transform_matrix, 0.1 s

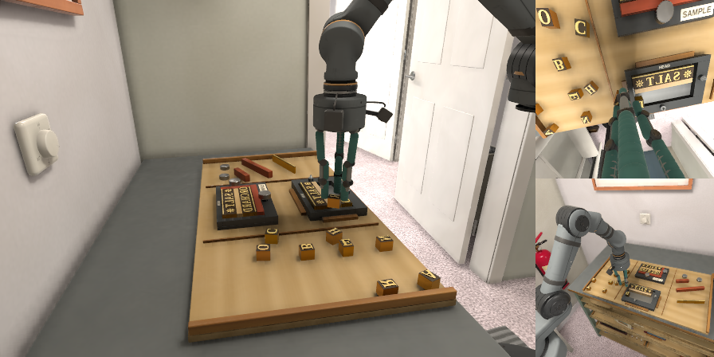R 581 18 887, 0 1 -100, 72 -70 -1, 31. Base. Camera 653 690 1182, 10 -92 -37, -100 -9 -3
matrix: 0.699 0.716 -0.002 0.581 0.716 -0.698 0.011 0.018 0.006 -0.009 -1.000 0.887; gripper: 0.031
base: 0.000 0.000 0.000

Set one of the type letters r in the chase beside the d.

matrix: 0.423 0.906 -0.007 0.566 0.906 -0.423 0.006 -0.032 0.003 -0.009 -1.000 0.883; gripper: 0.027
